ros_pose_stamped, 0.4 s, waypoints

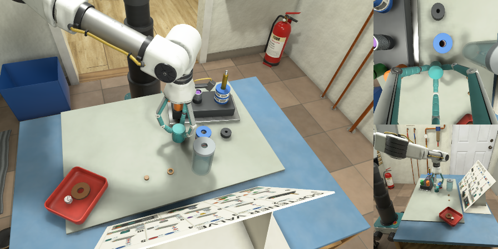R 560 11 855, 0 0 -100, 78 -62 0, 35, tips 0 -24 199, 21 12 199, -20 12 199. Base. Camera 1054 -147 1484, -61 23 -76, 30 95 5
pose: {position: {x: 0.5599, y: 0.0109, z: 0.8548}, orientation: {x: -0.901, y: -0.434, z: 0.000, w: 0.001}}
gripper: {position: 0.0348}
thumb: {thumb_x: 0.0000, thumb_y: -0.0239, thumb_z: 0.1987}
index: {index_x: 0.0209, index_y: 0.0119, index_z: 0.1990}
middle: {middle_x: -0.0203, middle_y: 0.0118, middle_z: 0.1991}
base: {forward: 0.0000, left: 0.0000, turn_left: 0.000}

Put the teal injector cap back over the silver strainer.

pose: {position: {x: 0.5538, y: 0.0172, z: 0.8977}, orientation: {x: -0.844, y: -0.537, z: 0.000, w: -0.001}}
gripper: {position: 0.0203}
thumb: {thumb_x: 0.0000, thumb_y: -0.0138, thumb_z: 0.1962}
index: {index_x: 0.0078, index_y: 0.0046, index_z: 0.1954}
middle: {middle_x: -0.0065, middle_y: 0.0034, middle_z: 0.1947}
base: {forward: 0.0000, left: 0.0006, turn_left: 0.000}
